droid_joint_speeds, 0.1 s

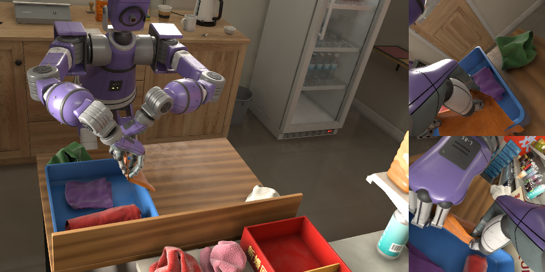R joints 123 26 -84 54 119 -76 -66, 638 -97 141, 5 0 -100, 1 100 0, 0, tips 14 35 125, 19 50 125, 5 49 125, -13 47 121. L joints 118 18 -81 84 97 -62 -30, 538 -91 121, 11 0 -99, 1 100 0, 0, tips 16 -41 123, 21 -57 125, 4 -56 125, -13 -51 122. Torso joints 339. Base. Camera 1634 -404 927, -75 41 -52, 39 91 16

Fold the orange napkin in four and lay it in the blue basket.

[0.02, 0.17, -0.13, 0.00, 0.14, -0.01, -0.19, 1.00, 0.000, 0.000, 0.000, 0.000, 0.000, 0.000, 0.000, 0.000, 0.000, 0.000, 0.000, 0.000, -0.01, -0.21, -0.05, -0.15, -0.06, 0.06, 0.05, 1.00, 0.000, 0.000, 0.000, 0.000, 0.000, 0.000, 0.000, 0.000, 0.000, 0.000, 0.000, 0.000, -0.004, 0.000, 0.000, 0.00]
